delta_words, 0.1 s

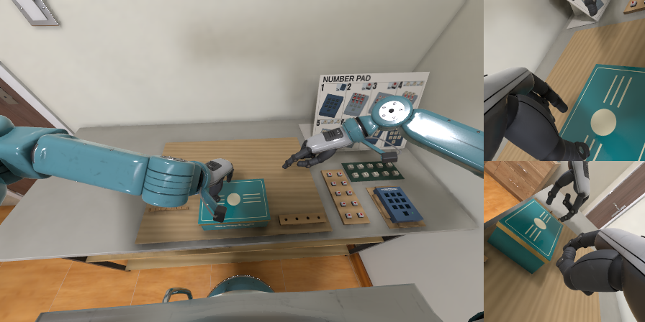R 187 399 303, -20 98 0, -98 -20 1, 0, tips 33 78 94, 29 110 121, 5 40 64. L -52 415 234, 1 100 3, -42 3 -91, 32, tips 15 -15 124, 15 -80 125, 7 -43 74. Base. Camera 1351, 0 78 62, 100 0 0

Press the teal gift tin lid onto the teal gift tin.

R right 0t500500500i500500500m500500500 L left 27 up 13 away 14 tipaway 1 cw 9 tipright 1 open 1t499501500i500500500m500500500
